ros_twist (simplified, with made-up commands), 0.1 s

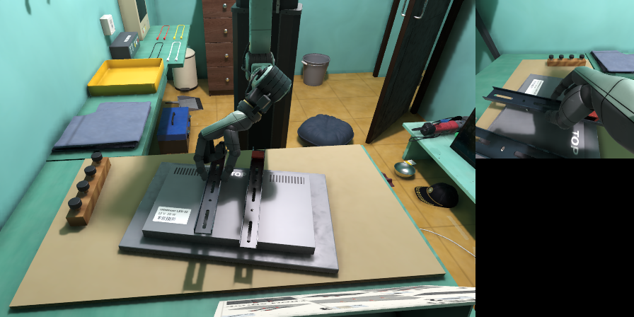R 594 -29 101, 59 3 -81, 3 -100 -2, 16, tips 20 32 148, 25 80 150, 8 54 75, -13 52 68. Base. Camera 1128 142 595, -76 -16 -62, -20 98 -1

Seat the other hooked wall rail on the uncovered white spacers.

twist: {linear: {x: -0.003, y: -0.005, z: -0.011}, angular: {x: 0.08, y: 0.19, z: -0.10}}
gripper: {position: 0.000}
thumb: {thumb_x: 0.000, thumb_y: 0.000, thumb_z: 0.000}
index: {index_x: 0.000, index_y: 0.000, index_z: 0.000}
middle: {middle_x: 0.000, middle_y: 0.000, middle_z: 0.000}
ring: {ring_x: 0.000, ring_y: 0.000, ring_z: 0.000}
cmd_vel: {linear: {x: 0.000, y: 0.000}, angular: {z: 0.00}}
